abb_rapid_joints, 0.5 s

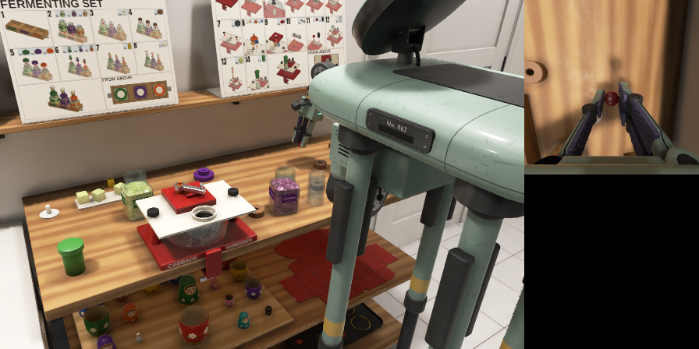R joints 76 93 -69 98 -78 98 -64, 703 -192 104, 15 18 -97, 99 -3 14, 23. Torso joints 617. Base. Camera -383 642 632, 76 -48 -44, -52 -86 3
MoveAbsJ [75.9,92.6,-69.0,98.3,-77.9,98.3,-63.7], vmax, fine, tool0;
g_MoveTo 22.6;
Set_torso [616.7];
Set_base [0.0,0.0,0.0];

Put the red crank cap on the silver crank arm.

MoveAbsJ [70.6,97.6,-67.2,109.7,-67.8,98.9,-63.3], vmax, fine, tool0;
g_MoveTo 0.3;
Set_torso [615.8];
